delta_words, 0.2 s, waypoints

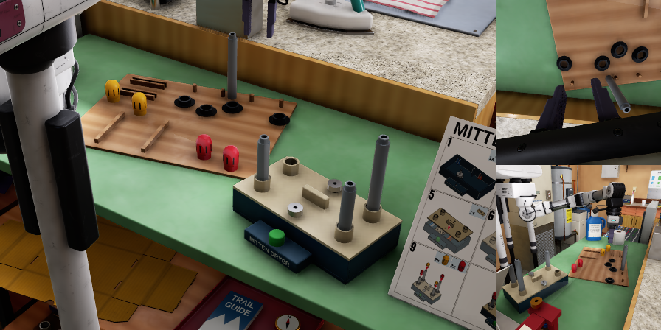R 33 546 1287, 0 100 0, -98 0 22, 35. Base. Camera 768, 1 56 83, 100 -2 0

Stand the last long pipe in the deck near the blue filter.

R left 25 down 7 away 50 tipaway 0 B500500500
